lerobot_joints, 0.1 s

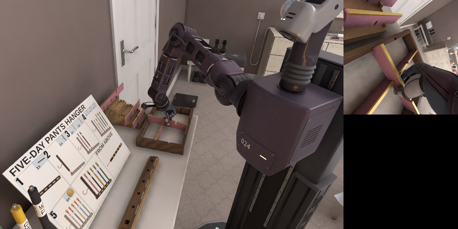R joints 5 111 -77 106 89 -47 126, 74 -516 803, -12 40 -91, -65 -72 -23, 0, tips 12 31 105, 18 45 104, 3 44 101, -8 34 56, -18 33 50. Torso joints 645. Base. Camera 585 283 1467, -46 -70 -54, -85 52 6
{"j1.pos": 4.6, "j2.pos": 110.6, "j3.pos": -76.7, "j4.pos": 106.2, "j5.pos": 88.6, "j6.pos": -46.7, "j7.pos": 126.1, "grip.pos": 0, "thumb_x.pos": 12.3, "thumb_y.pos": 31.5, "thumb_z.pos": 104.9, "index_x.pos": 18.5, "index_y.pos": 45.3, "index_z.pos": 103.6, "middle_x.pos": 3.3, "middle_y.pos": 43.6, "middle_z.pos": 101.1, "ring_x.pos": -8.4, "ring_y.pos": 33.7, "ring_z.pos": 55.8, "little_x.pos": -18.3, "little_y.pos": 32.8, "little_z.pos": 50.4, "t1.pos": 645.1, "forward.pos": 0.0, "left.pos": 0.0, "turn_left.pos": 0.0}

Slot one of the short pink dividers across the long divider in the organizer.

{"j1.pos": 4.5, "j2.pos": 110.3, "j3.pos": -76.7, "j4.pos": 106.3, "j5.pos": 88.4, "j6.pos": -46.6, "j7.pos": 126.4, "grip.pos": 1, "thumb_x.pos": 11.8, "thumb_y.pos": 30.4, "thumb_z.pos": 105.0, "index_x.pos": 18.0, "index_y.pos": 46.3, "index_z.pos": 103.5, "middle_x.pos": 3.8, "middle_y.pos": 44.6, "middle_z.pos": 101.1, "ring_x.pos": -8.5, "ring_y.pos": 33.4, "ring_z.pos": 55.4, "little_x.pos": -18.0, "little_y.pos": 32.1, "little_z.pos": 49.9, "t1.pos": 644.9, "forward.pos": -0.1, "left.pos": 0.0, "turn_left.pos": 0.0}
